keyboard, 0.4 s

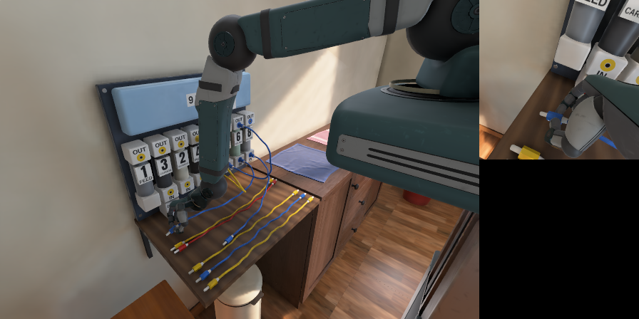R -227 527 545, -30 92 -26, -65 0 76, 3, tips 19 33 107, 18 56 110, 7 45 63. Camera 550, -1 45 89, 100 2 0

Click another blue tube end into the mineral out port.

> d5 f22 s4 x3
